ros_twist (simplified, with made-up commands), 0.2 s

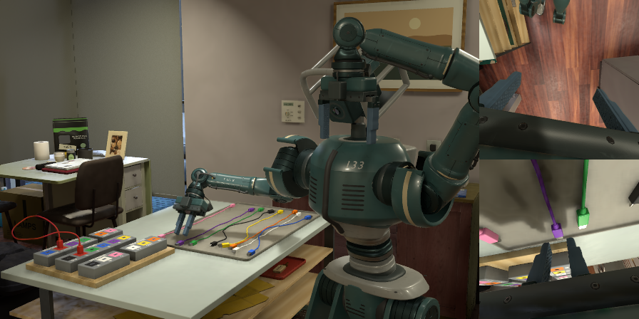R 139 -654 48, 59 21 -78, -33 94 0, 24. L 305 178 472, 0 0 -100, 0 100 0, 110. Base. Camera 1267 926 633, -65 -74 -17, -75 67 -1

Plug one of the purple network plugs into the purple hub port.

right_twist: {linear: {x: 0.008, y: 0.001, z: -0.044}, angular: {x: 0.18, y: -0.56, z: -0.04}}
right_gripper: {position: 0.024}
left_twist: {linear: {x: 0.000, y: 0.000, z: 0.000}, angular: {x: 0.00, y: 0.00, z: 0.00}}
left_gripper: {position: 0.110}
cmd_vel: {linear: {x: 0.000, y: 0.000}, angular: {z: 0.00}}
